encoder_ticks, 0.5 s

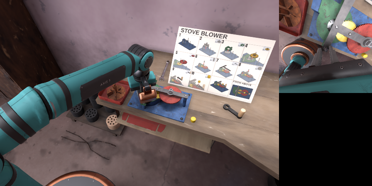R joints 2 -2 107 0 75 124, 631 -21 908, 0 0 -100, 81 -59 0, 24. Camera 235 -382 1583, 45 44 -77, 63 -78 -7
2071,2028,3267,2046,2897,3459,24

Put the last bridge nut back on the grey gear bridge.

1994,2053,3227,2050,2910,3043,24
